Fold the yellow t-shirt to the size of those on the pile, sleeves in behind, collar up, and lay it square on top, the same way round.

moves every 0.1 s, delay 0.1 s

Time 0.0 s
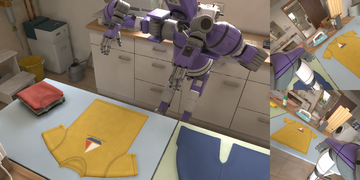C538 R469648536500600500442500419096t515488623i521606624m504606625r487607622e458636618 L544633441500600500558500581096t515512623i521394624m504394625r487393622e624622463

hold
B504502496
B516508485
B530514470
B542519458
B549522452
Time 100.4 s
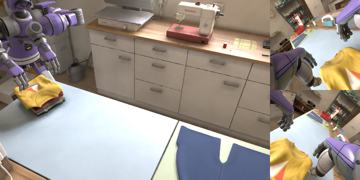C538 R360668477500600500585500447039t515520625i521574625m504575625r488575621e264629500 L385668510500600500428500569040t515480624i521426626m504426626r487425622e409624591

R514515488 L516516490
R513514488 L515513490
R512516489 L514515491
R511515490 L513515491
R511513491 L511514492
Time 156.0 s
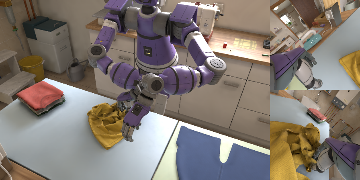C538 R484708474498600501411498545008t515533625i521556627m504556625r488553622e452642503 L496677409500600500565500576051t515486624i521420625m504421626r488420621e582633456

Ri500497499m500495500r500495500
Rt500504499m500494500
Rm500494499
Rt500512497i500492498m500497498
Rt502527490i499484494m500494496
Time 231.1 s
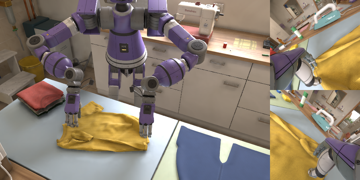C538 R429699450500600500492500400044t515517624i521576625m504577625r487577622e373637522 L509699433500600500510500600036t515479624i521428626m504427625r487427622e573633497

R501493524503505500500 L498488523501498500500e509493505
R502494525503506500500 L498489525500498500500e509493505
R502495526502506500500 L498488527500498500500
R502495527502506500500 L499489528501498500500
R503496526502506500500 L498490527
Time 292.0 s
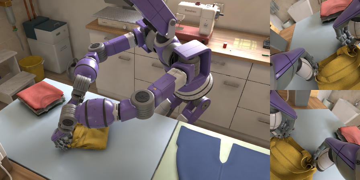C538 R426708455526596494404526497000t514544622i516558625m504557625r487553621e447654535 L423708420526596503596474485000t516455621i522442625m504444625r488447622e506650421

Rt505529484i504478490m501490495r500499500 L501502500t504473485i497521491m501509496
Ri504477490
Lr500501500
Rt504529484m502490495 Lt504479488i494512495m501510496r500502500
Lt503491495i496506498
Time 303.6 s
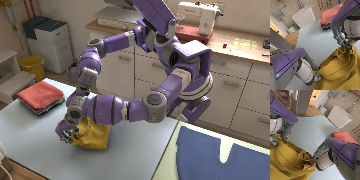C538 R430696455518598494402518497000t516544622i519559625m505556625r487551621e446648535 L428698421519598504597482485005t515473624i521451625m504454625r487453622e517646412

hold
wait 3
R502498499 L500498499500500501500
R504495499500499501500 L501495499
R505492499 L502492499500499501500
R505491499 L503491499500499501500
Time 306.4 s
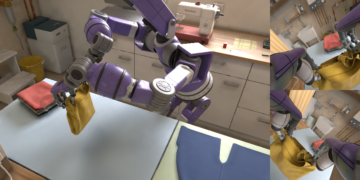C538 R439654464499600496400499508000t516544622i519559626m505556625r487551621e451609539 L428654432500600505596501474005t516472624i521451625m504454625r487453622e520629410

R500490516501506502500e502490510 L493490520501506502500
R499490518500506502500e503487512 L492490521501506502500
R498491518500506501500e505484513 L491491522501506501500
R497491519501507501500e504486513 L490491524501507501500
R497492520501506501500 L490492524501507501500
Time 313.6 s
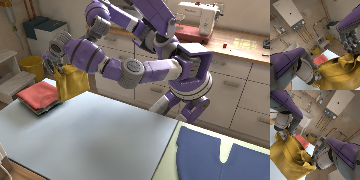C538 R431643500491600501412492547000t517545622i521558626m504553625r487549621e450598562 L408643475496599510578509438004t519471624i521449626m504454625r487453622e493624437

B522478499
B526473499
B529470500
B532467500
B534464500
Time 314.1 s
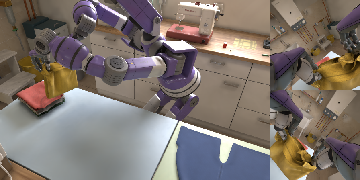C538 R414643507491600501412492547000t517545622i521558626m504553625r487549621e435598568 L390644482497599510578509438004t519471624i521449626m504454625r487453622e478624443

L499500500 B536462499
B536463499
B536463499
B536463500
B534465500
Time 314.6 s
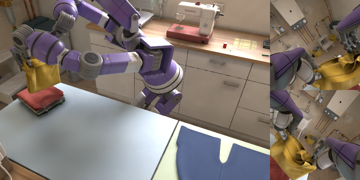C538 R388643516491600501412492547000t517545622i521558626m504553625r487549621e410598578 L364644492497599510578509438004t519471624i521449626m504454625r487453622e452624452

B531467500
B528471499
B524475499
B521479500
B516484500
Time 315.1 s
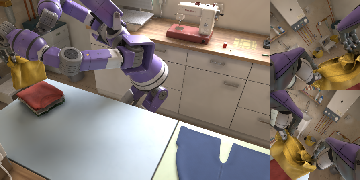C538 R367644524491600501412492547000t517545622i521558626m504553625r487549621e388598586 L343644500497599510578508438004t519471624i521449626m504454625r487453622e430624461

B511489500
B505494500
hold
hold
hold
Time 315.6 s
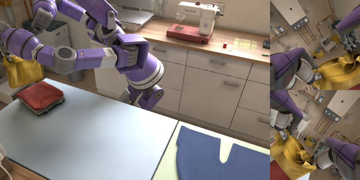C538 R362643526491600501412492547000t517545622i521558626m504553625r487549621e381598589 L338644501497599510578508438004t519471624i521449626m504454625r487453622e424624463

hold
hold
hold
hold
hold
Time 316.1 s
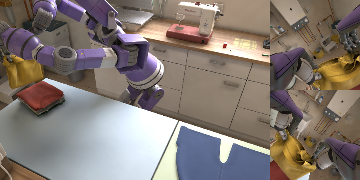C538 R362643526491600501412492547000t517545622i521558626m504553625r487549621e382598588 L338644501497599510578509438004t519471624i521449626m504454625r487453622e424624463

hold
hold
hold
hold
hold
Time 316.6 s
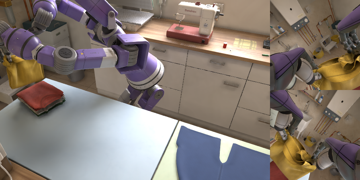C538 R362643526491600501412492547000t517545622i521558626m504553625r487549621e381598588 L338644501497599510578509438004t519471624i521449626m504454625r487453622e424624463

hold
hold
hold
hold
hold
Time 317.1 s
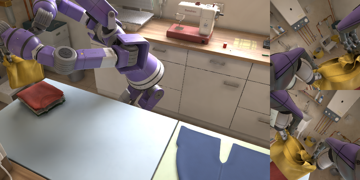C538 R362643526491600501412492547000t517545622i521558626m504553625r487549621e381598588 L338644501497599510578509438004t519471624i521449626m504454625r487453622e424624463

hold
hold
hold
hold
hold
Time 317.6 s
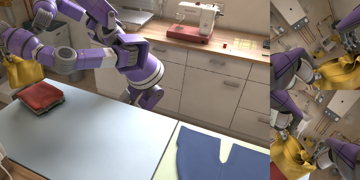C538 R362643526491600501412492547000t517545622i521558626m504553625r487549621e381598588 L338644501497599510578509438004t519471624i521449626m504454625r487453622e424624463

hold
hold
hold
hold
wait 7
R497501503 L497503503
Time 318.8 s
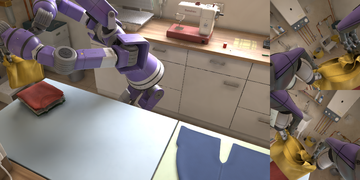C538 R362643526491600501412492547000t517545622i521558626m504553624r487549621e381598588 L338644501497599510578509438004t519471624i521449626m504454625r487453622e424624463

R494502506e502497507 L493507506
R492503508e503495509 L491509507
R492503508e503496509 L492509507
R492504508e501499509 L493510507
R493505507 L493511506500499500500
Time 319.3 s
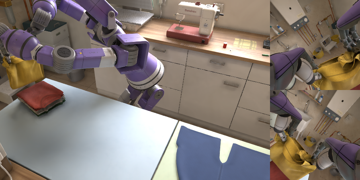C538 R359645529491600501412492547000t517545622i521558626m504553624r487549621e382597592 L335647504497599510578508438004t519471624i521449626m504454625r487453622e422625467

R494505505 L493510505
R496507504 L495511504
R498507503 L497510502500500501500
R500508501500500501500 L500509500
R502509498 L503509498
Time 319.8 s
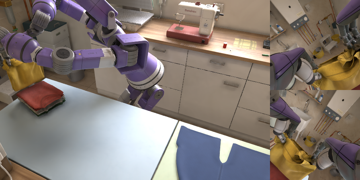C538 R357648532491600501412492547000t517545622i521558626m504553624r487549621e382598594 L332653506496599510578509439004t519471624i521449626m504454625r487453622e420628469

R504510496 L505510497
R507510495 L506508495
R509508494 L508506493
R511506492 L511505492
R513504490501500501500 L513504490501500501500
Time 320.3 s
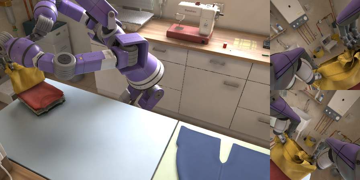C538 R360653529490600501412491547000t517545622i521558626m504553624r487549621e381600592 L336657504496599510578509439004t519471624i521449626m504454625r487453622e422632463

R515504488 L514504489
R516505487502500502500 L514504488502500501500
R515506488 L513505489502500502500
R514507489501500502500e506492483 L512506490e514505482
R513508490501500502500e510488482 L512507491501501501500
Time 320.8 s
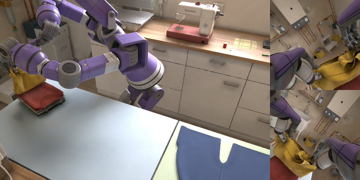C538 R367656523488599503413488547000t517545622i521558626m504553624r487549621e381599583 L342660498493599512578513439004t519470624i521449626m504454625r487453622e429636453

R513508491502500502500e508491482 L512507492502501502500
R512509491502500501500e505498482 L511508492502500502500
R511510491502500502500 L510508492502500502500
R511510491 L510509492502500502500
R511509492501500502500 L510507493
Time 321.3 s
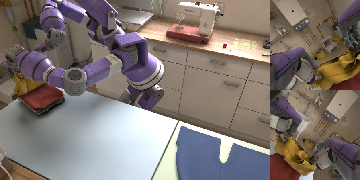C538 R373660518484598506413483546000t517546622i521558626m504553624r487549621e385596574 L348664494490598515577517439004t519470624i521449626m504454625r487453622e436640445

R510509492 L509508493501500501500
R509509493501500501500 L508508493502500501500
R509508493501500501500 L508508494502500501500
R509508494502500502500 L508508494501500501500
R507507495 L506506495501500501500
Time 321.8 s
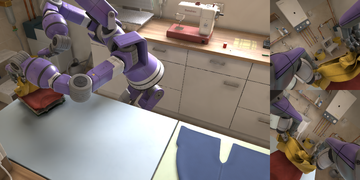C538 R378665514481598508414480546000t517546622i521558626m504553624r487549621e386598566 L353668491487598517577521440004t519470624i521449626m504454625r487453622e442644440

R506507495 L505505496501500501500
L503503498
hold
hold
hold
hold
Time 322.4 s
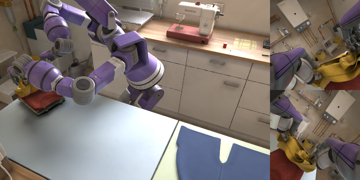C538 R380667513480598509414478546000t517546622i521558626m504553624r487549621e387599562 L354670489486597518577522440004t519470624i521449626m504454625r487453622e445646438

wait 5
R501500500500500501500
hold
R501501499 L501501499
R503504497501500500500 L503503497500500501500
R506507495502500501500 L506506495501500502500
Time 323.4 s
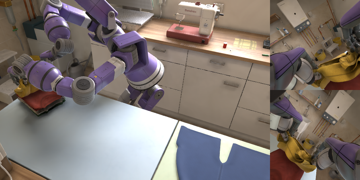C538 R381667513480597509414478546000t517546622i521558626m504553624r487549621e387599561 L355670489486597518577522440004t519470624i521449626m504454625r487453622e445646438

R509509493502500502500 L508508494502500502500
R510510492501500502500e507503483 L509509493502500502500
R511511492501500502500e509502482 L509510493502501502500
R511513492502500502500e505509482 L510511492502501502500
R511514491502500502500e499521482 L510513492502500502500
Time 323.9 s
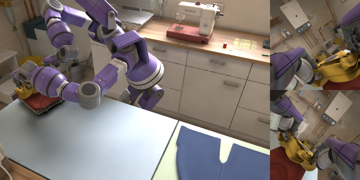C538 R385673509476596512415474545000t517546622i521558626m504553624r487549621e390601554 L359674486482596521576527440004t519470624i521449626m504454625r487453622e451650435

R510514491502500502500e497524484 L510512492502500502500
R510515492502500502500e500521484 L509513493502500502500
R510514493501500503500e504516484 L509512494501500502500
R509514494501500503500e506512485 L508512494501500502500
R508513495e506510487 L507511495501500502500
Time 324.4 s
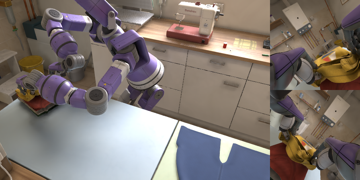C538 R391680505472595515416469544000t517546622i521558626m504553624r487549621e390611544 L364681482478595523575531441004t519470624i521449626m504454625r487453622e459655432

R506511495501500501500e506507489 L505510495501500502500
R504508496501500501500 L504508497501500501500
R503504498 L502504498
R501501500
hold
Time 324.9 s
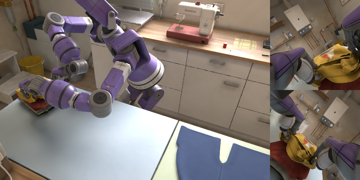C538 R393684503470594516417466544000t517546622i521558626m504553624r487549621e393614539 L366685480476594525574534442004t519470624i521449626m504454625r487453622e463658431

hold
hold
R501501499 L501500498
R501503498499500499500 L502501496500500499500
R501505497499500498500 L503502495499500499500
R501505497499500498500e497507500 L503503495499500498500
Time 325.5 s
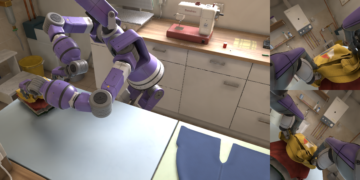C538 R393685503471594516416467544000t517546622i521558626m504553624r487549621e393615539 L366685480477594525574534442004t519470624i521449626m504454625r487453622e463658431

R502505498498500498500e495508502 L503504496498500498500
R502506499498500498500e494509503 L502504497498500498500
R501506499498500498500e495509502 L502505498498500498500
R500506500498500498500e495507503 L502505498498500497500
R500505500498500498500e495505504 L501505498498500497500
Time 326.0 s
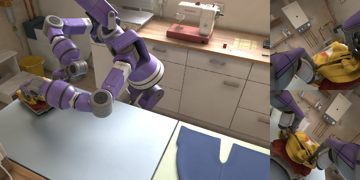C538 R394688502475596513415471545000t517546622i521558626m504553624r487549621e391619540 L367687478480595522575529441004t519470624i521449626m504454625r487453622e464657431

R501505500499500498500e496507502 L501505499
L500503500499500499500
L500501500
hold
hold
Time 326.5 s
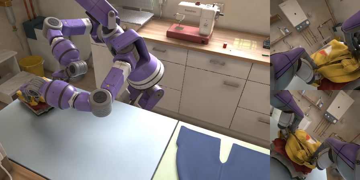C538 R394690502477597511415474545000t517546622i521558626m504553624r487549621e389621541 L368688477483596520576526441004t519470624i521449626m504454625r487453622e463657431

hold
R500500500498500497500t503528484r500501500 L501501499498500498500t500464484r500499500
R500500500496500495500t501517491i499484493m501498498r500506501e491504510 L502501498496500495500t499473490i498515494m501501497r499493501
R500499501495500494500t499494500i500502498m500510500r500515501 L502501499495500494500t497493498i500495499m500488501r499484501
R500499501495500494500t498477502i500514499m500513500r500518500 L502501499495500493500t496508500i500482500m500477501r500477500
R500499500495500493500t498473503i499516499m500519501r500519500e493495512 L502500498495500493500t496512501i502480499m500476500r500484499
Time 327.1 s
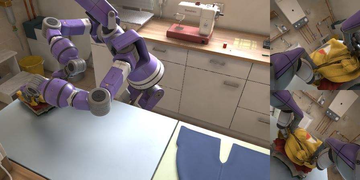C538 R394689502482598507413481546000t517545622i521559626m504556624r487555622e387622544 L369689477488598516577519440006t518469624i519445627m504450625r487446623e462655431

R500499500495500493500t498477502i499516500 L502499499495500493500t497514500i501482497m500482499r501492499
R500499500495500493500t499491500i500506500m500507500r500506500e495490512 L502500500495501494500t499506500i501487497m500493499r501494499
R501499500495499493500t500499500i500500501m500502500 L501499500495501494500t500501500i500497500
R501498499495499493500e495493512 L501499499495500493500i500502501
R501498499495500493500e495491513 L501499500494500493500t500496500i500499501m500499500r500501500
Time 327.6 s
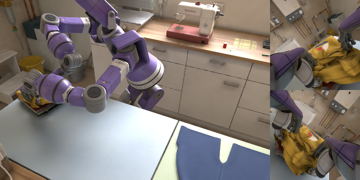C538 R395689501494600498412496547040t515519624i521575625m504573625r487573622e383619550 L370689476500600507578504438042t515481624i521422624m504426625r488427621e457652432

R500499500495500493500 L501498500494501493500t501491499i500501500m500501500
R501499500494499493500 L501498499494501493500t501487498i500503500m500503500
R501499500494499493500 L500498500495501493500t501488498i499505500
R501498500495500493500 L500498500495500493500t500493499m500503500r500502500
R501499499497500495500 L500498500496500495500t500499500i500502500m500502500r500503500e492491504
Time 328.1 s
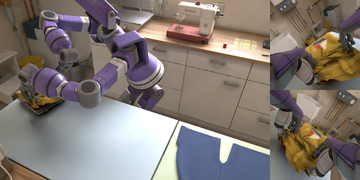C538 R396688501507599488412512545039t515520624i521573626m504574625r487573622e380618557 L371688475513599497577488438027t516469623i521426625m504428625r488428621e451647435

Lt500502501r500504500
Lt500503501m500501500
hold
Lt499502500r500501500
Lt499502500i500499500
L502500499
